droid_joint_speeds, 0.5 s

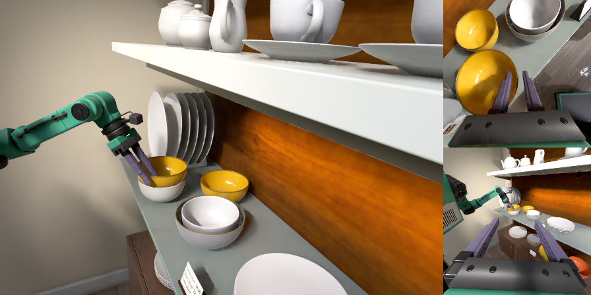R joints 14 38 -5 107 -58 78 -59, 388 -65 1173, 0 100 -7, 99 -1 -10, 80. L joints -33 39 57 122 59 -83 166, 347 541 1001, 56 11 -82, 3 -99 -11, 24. Torso joints 808. Camera 718 -58 1351, -26 90 -34, 95 30 7

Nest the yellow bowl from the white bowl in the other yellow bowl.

[0.00, 0.00, 0.00, 0.00, 0.00, 0.00, 0.00, 0.00, 0.00, 0.01, -0.01, -0.01, 0.00, 0.00, 0.00, 1.00, 0.000]
